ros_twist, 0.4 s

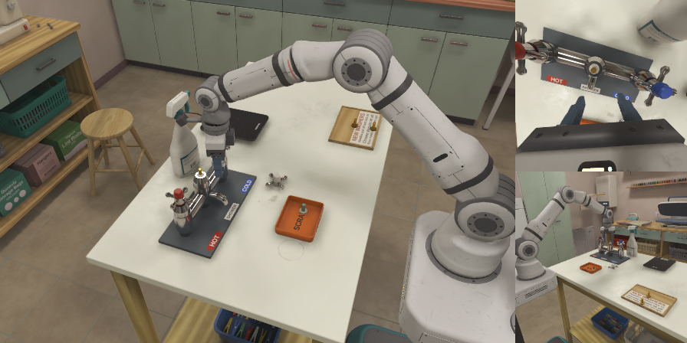R 701 -42 160, 1 0 -100, 35 -94 0, 60. Base. Camera 279 728 900, 28 -70 -66, -93 -36 -1

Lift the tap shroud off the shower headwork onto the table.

twist: {linear: {x: 0.101, y: 0.056, z: 0.038}, angular: {x: 0.00, y: 0.01, z: 0.11}}
gripper: {position: 0.060}
cmd_vel: {linear: {x: 0.000, y: 0.000}, angular: {z: 0.000}}
